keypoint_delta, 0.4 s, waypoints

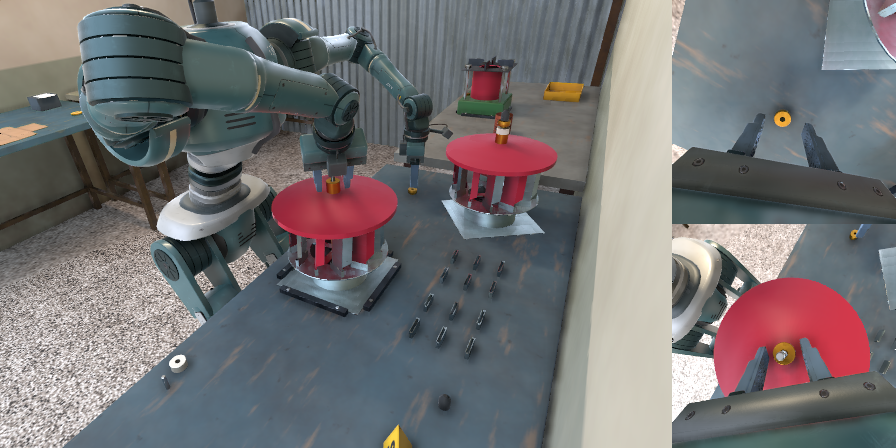R -26 338 707, -7 88 47, 99 -1 16, 44. L 199 510 1063, 0 100 0, -19 0 -98, 52. Base. Camera 561, -3 52 85, 100 6 0

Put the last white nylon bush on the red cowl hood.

R500495497496500499505500501 L500500500 B500500500
